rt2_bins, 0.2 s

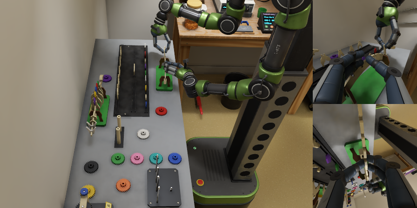R 410 -286 976, -27 46 -84, -95 0 30, 0, tips 0 -7 145, 12 9 147, -12 10 146. L 397 -148 988, 67 -74 -8, -74 -65 -17, 3, tips 0 11 146, 12 -10 147, -12 -9 147. Base. Camera 549 1067 1945, -6 -69 -72, -100 4 5

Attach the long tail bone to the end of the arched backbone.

0 129 128 127 129 141 128 255 128 128 128 128 128 128 128 128 128 128 128 128 128 128 128 249 128 128 128 128 128 128 128 128 128 128 128 128
